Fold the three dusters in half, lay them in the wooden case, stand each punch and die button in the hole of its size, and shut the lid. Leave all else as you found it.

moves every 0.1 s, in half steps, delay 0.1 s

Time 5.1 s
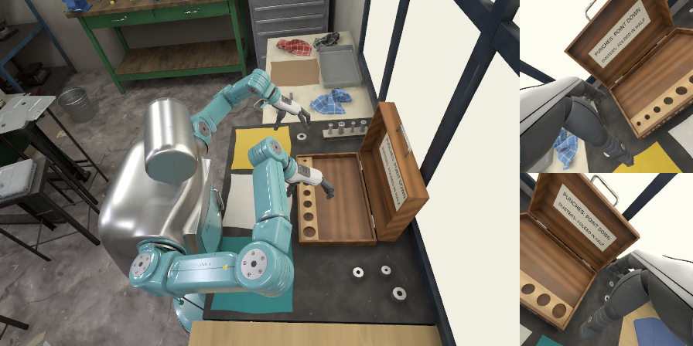C550 R514684380500600500600500494096t515488623i521606624m504606625e485644309 L508695466500600500400500506096t515512623i521394624m504394625e445689512

hold
B496501500
B486502500
B473503501
B460505501
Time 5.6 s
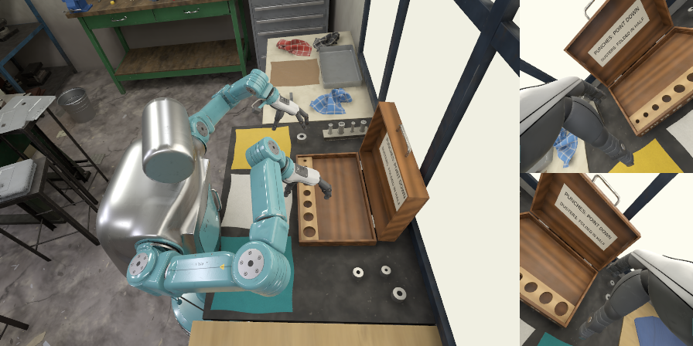C550 R511685381500600500600500494096t515488623i521606624m504606625e483644309 L505696466500600500400500506096t515512623i521394624m504394625e442690512

B450507501
B443507501
B440507501
B441508501
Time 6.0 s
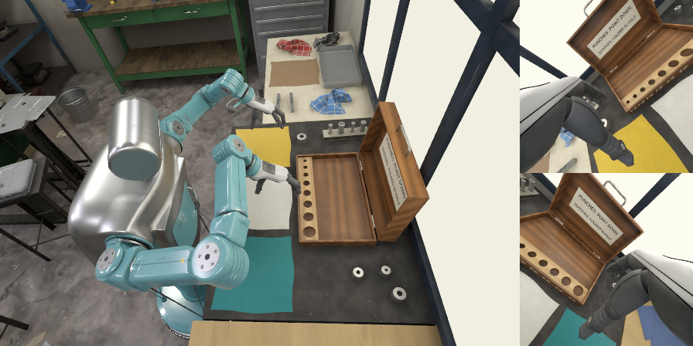C550 R488684386500600500600500494096t515488623i521606624m504606625e463644313 L481695471500600500400500506096t515512623i521394624m504394625e421689516

B445508501
B452506501
B462505501
B473503500
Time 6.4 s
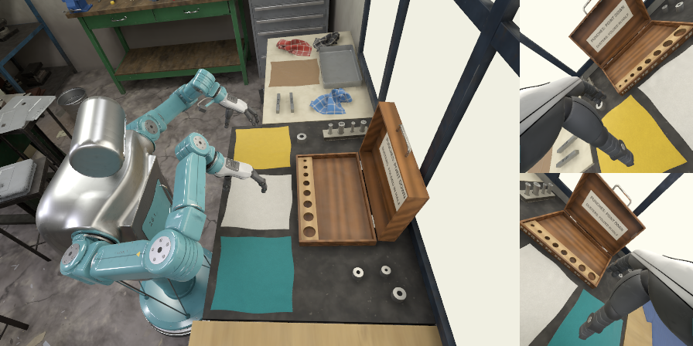C550 R464684391500600500600500495096t515488623i521606624m504606625e438644318 L457695476500600500400500505096t515512623i521394624m504394625e396690521

B487502500
hold
hold
hold
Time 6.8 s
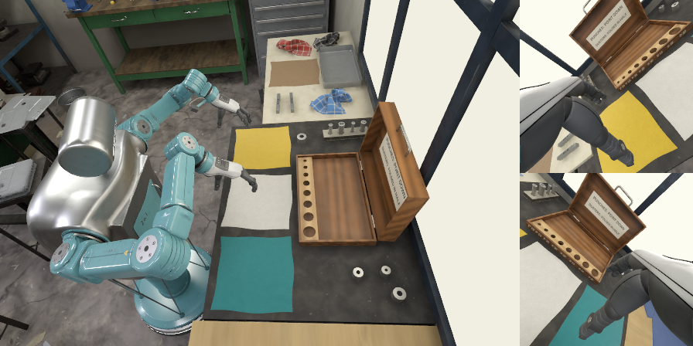C550 R460684392500600500600500495096t515488623i521606624m504606625e431644320 L452695477500600500400500505096t515512623i521394624m504394625e389690522

hold
hold
hold
hold
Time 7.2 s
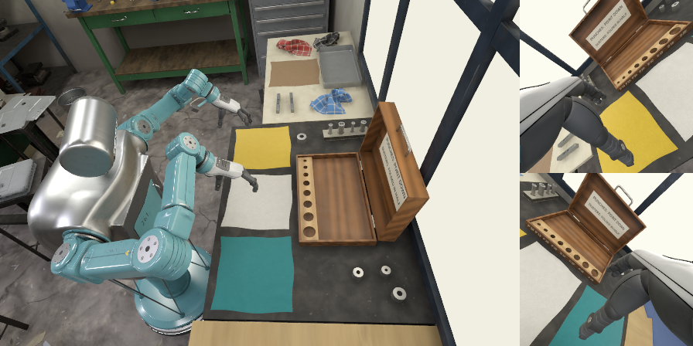C550 R460684392500600500600500495096t515488623i521606624m504606625e431644320 L453695477500600500400500505096t515512623i521394624m504394625e389689522

hold
R498500487t500503501i500497501m500497500 L501500483t500497501i500503501m500503500e504480502
R499500472t500508501i500492501m500491500 L504500462t500492501i500508501m500509500e517472501
R498502453t500512501i500489501m500488500 L506500439t500488501i500511501m500512500e547488488
R498504442t500512500i500488500m500488500 L508502421t500488500i500512500m500512500e576502470
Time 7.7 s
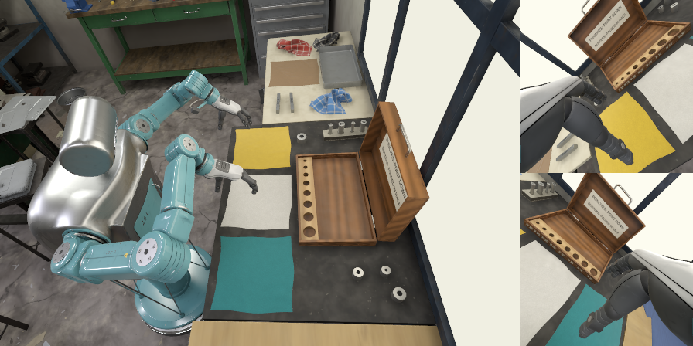C550 R459684389500600500600500495096t515491624i521602625m504603625e431644317 L453695473500600500400500505096t515509624i521398625m504397625e391686523

R497508430t500511500i500489500m500488500 L512504404t500489500i500511500m500512500e593500456
R497508423t500512500i500489500m500488500 L511504395t500488500i500511500m500512500e598490448
R496512421t500514500i500489500m500488500 L509506394t500486500i500511500m500512500e593480444
R499514425t500512500i500489500m500488500 L511508395t500488500i500511500m500512500e583470444
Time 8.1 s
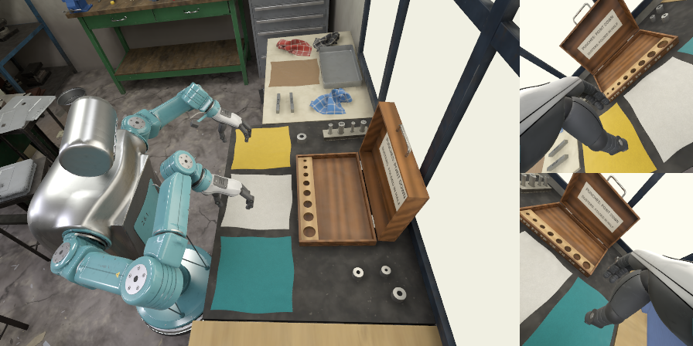C550 R459686375500600500600500495065t515506624i521587626m504587625e427647303 L455696454500600500400500505065t515494624i521413626m504413625e409686514

R498518427t500503500i500498500m500499500 L509510401t500497500i500502500m500501500e573464440
R497520430t501515498i500490499m500495499 L508512406t501485498i500510499m500505499e563462442
R500522433t500502500i500496500m500497500 L509516411t500498500i500504500m500503500e554462441
R500524438t500502500m500498500 L510516412t500498500m500502500e550464441
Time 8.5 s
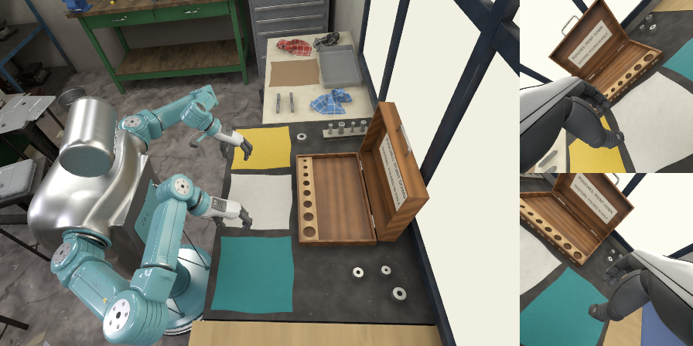C550 R458689359500600500600500495045t515518624i521577625m504579625e420652289 L457698433500600500400500505045t515482624i521423625m504421625e425679501

R501528442t501513497i500490498m500493499 L509518415m500502500e544464440
R500530445t500498500i500501500m500499500 L508518421t500502500m500501500e537462440
R499530448i500503500 L509520425e531464444
R501532450 L509522430e527474442
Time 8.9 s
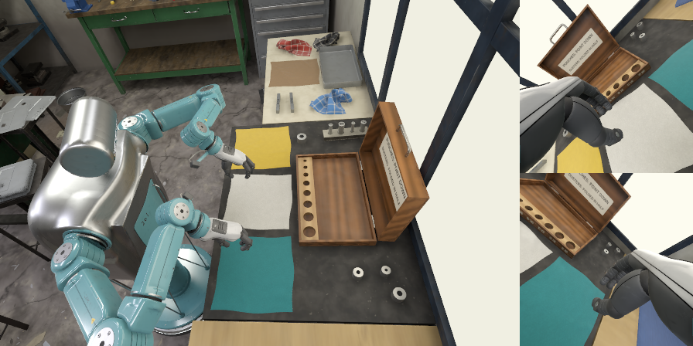C550 R458695347500600500600500495027t516528623i521568624m504572625e413657278 L459702415500600500400500505039t515480624i521426626m504425625e435670488

R501534454500502500500 L508522432e525494443
R503536460 L508524435500502500500e522504443
R502538463 L507526441e519512445
R503538465 L507526445e515514450
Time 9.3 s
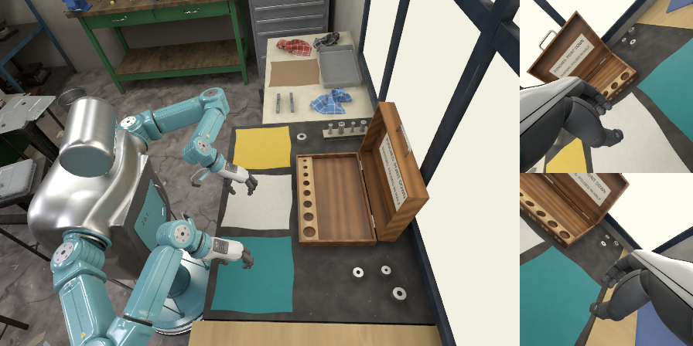C550 R459702337500600500600500494040t515519624i521574625m504574625e405662271 L460706401500600500400500506040t515481624i521426626m504425625e440668475

R502540470 L508528450
R502542475 L507530452
R505542478 L506532458
R504544481 L505532461
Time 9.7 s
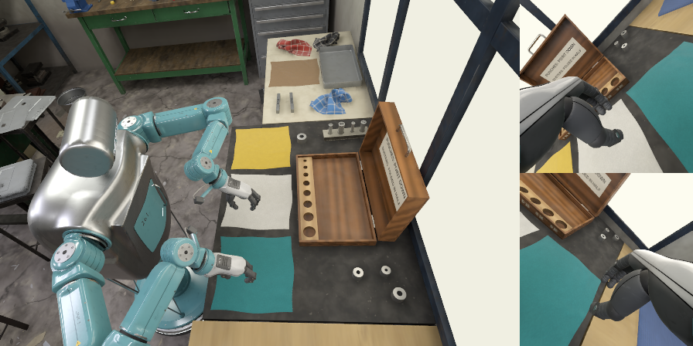C550 R459710330500600500600500494040t515519624i521574625m504574625e400667267 L462712390500600501400500506040t515481624i521426626m504425625e443671464

R505546485 L508536464
R504550488 L507542467
R505562490 L506558472
R506572491 L505570475e499534479
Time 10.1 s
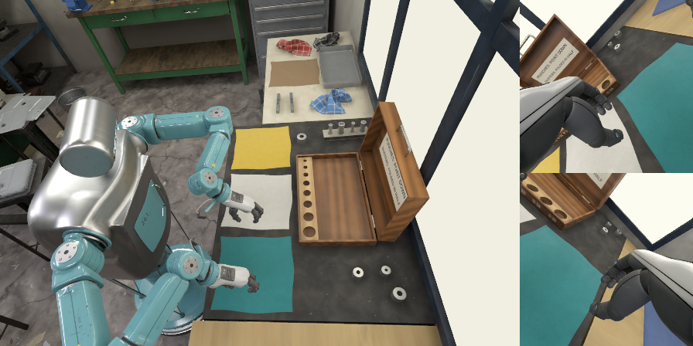C550 R460720327500600500600500494040t515519624i521574625m504574625e397671265 L463720382500600501400500506040t515481624i521426626m504425625e443675457

R507572493 L506572480e496534483
R507564496 L505566485e494544487
R503550498 L502552489
R502536499 L501538494
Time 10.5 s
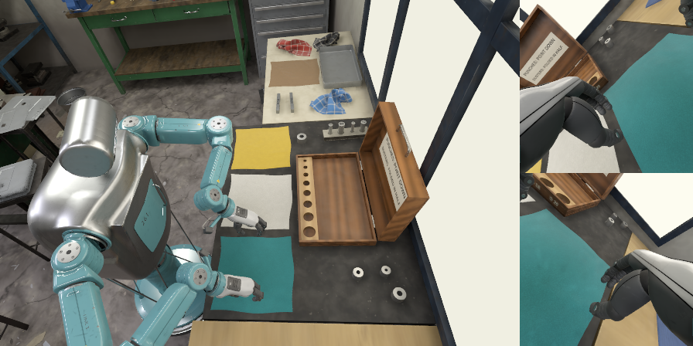C550 R461735325500600500600500494040t515519624i521574625m504574625e397677265 L465735377500600501400500506040t515481624i521426626m504425625e443683452

R500518500 L501518497
R500506500
hold
hold
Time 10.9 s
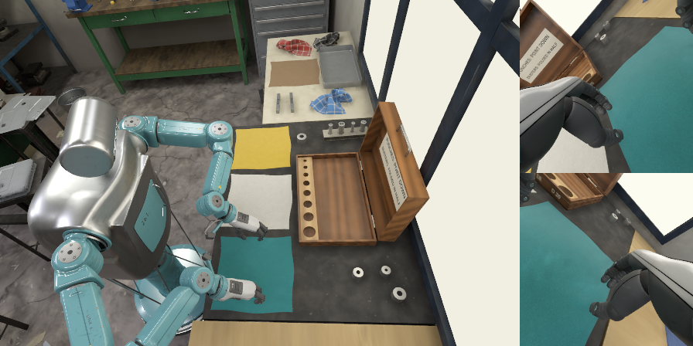C550 R462740325500600500600500494040t515519624i521574625m504574625e397679266 L465740377500600500400500506040t515481624i521426626m504425625e442687451

hold
R500506500 L501508502
R500512500 L503514501
R500516500 L503518501
R502516499 L502516499
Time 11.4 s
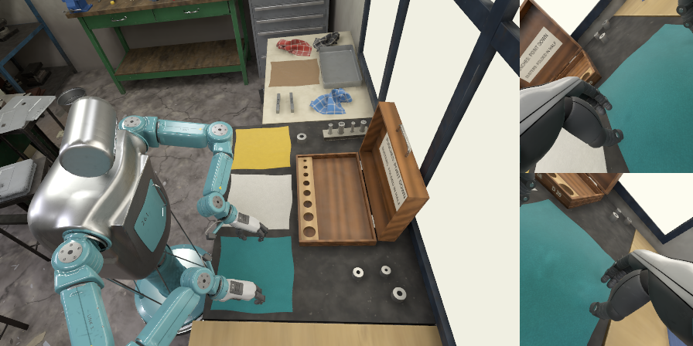C550 R462742325500600500600500494040t515519624i521574625m504574625e397679266 L465742377500600500400500506040t515481624i521426626m504425625e442688452

L500510500
hold
L500500500
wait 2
R500502500 L500502500
R500504500 L500504500
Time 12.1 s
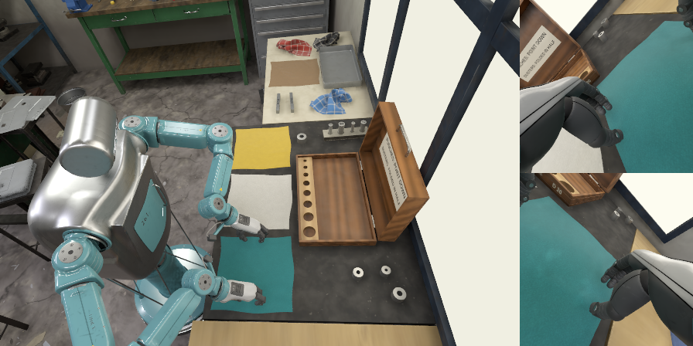C550 R462743325500600500600500494040t515519624i521574625m504574625e397680266 L465743377500600500400500506040t515481624i521426626m504425625e442689452

R500506500 L500506500
R500508500 L500506500
R500508500 L500506500
R500506500 L500506500
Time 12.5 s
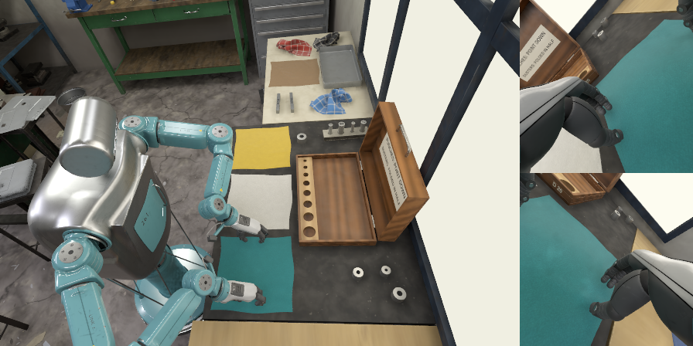C550 R462744325500600500600500494040t515519624i521574625m504574625e398681266 L465744377500600500400500506040t515481624i521426626m504425625e441689451

R500506500 L500506500
R500508500 L500506500
R500508500 L500506500
R500506500 L500506500
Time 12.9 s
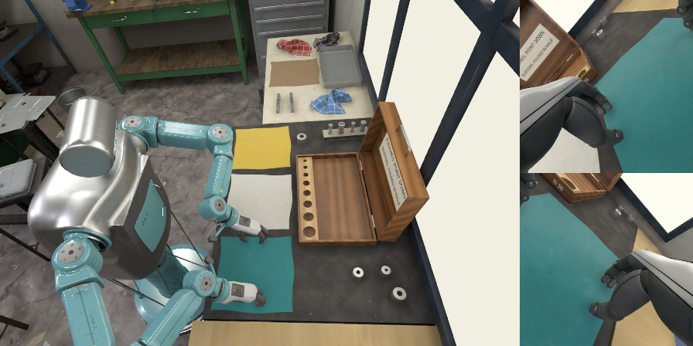C550 R462746325500600500600500494040t515519624i521574625m504574625e398681266 L465746377500600500400500506040t515481624i521426626m504425625e441690451

R500506500 L500506500
R500506500 L500506500
R500506500 L500506500
hold
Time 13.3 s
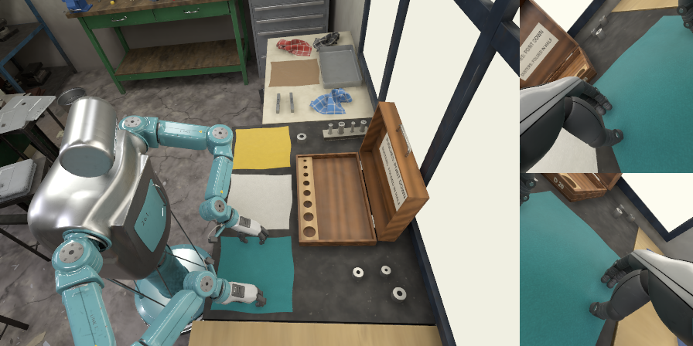C550 R462747325500600500600500494040t515519624i521574625m504574625e398682266 L465747377500600500400500506040t515481624i521426626m504425625e441691451

hold
L500504500498500501500
R500504500
R500506500 L500506500
Rt500501500
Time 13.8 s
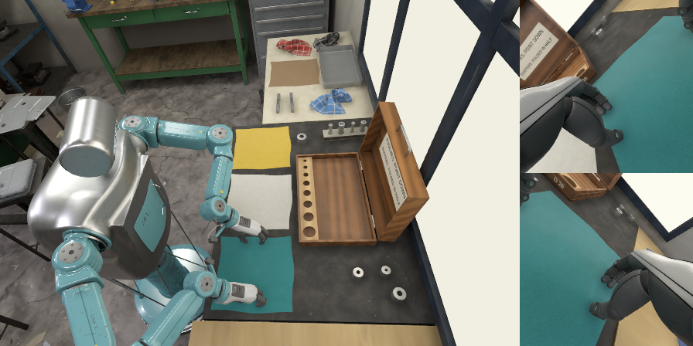C550 R462747325500600500600500494040t515519624i521574625m504574625e398682266 L465747377500600500400500506040t515481624i521426626m504426625e441691452

hold
Rt500501501 Lt500499500i500499499
Rt500501500 L500508500t500497500i500502500m500501500
Rt501510499i500495500m500497500 Lt501489499i500508499m500503500
R500508500t501518496i500489498m500494499 Lt501480496i500513498m500506499
Rt502523494i500486497m500492498 Lt502478494i500516496m500508498
R498506501t502525492i499484496m500489497 L497506499t501480494i499514496m500510498
